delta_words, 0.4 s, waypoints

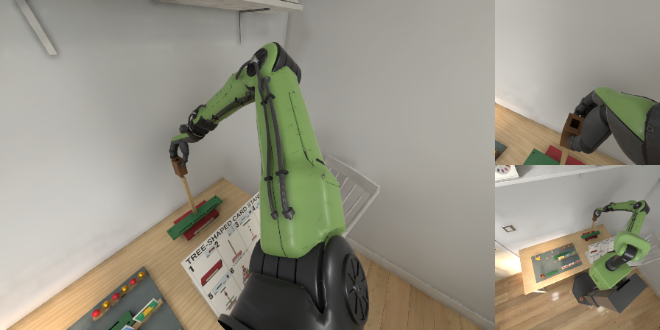R -272 400 522, -22 93 -29, -78 1 62, 31, tips 14 23 124, 24 68 125, 6 69 125, -10 43 56. Base. Head -60 39. Camera 805, 0 63 78, 100 0 0

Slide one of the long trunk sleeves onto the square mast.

R left 1 down 13 near 1 cw 2 close 15t503520495i499489497m500491497r500500500 B500500500 E500500
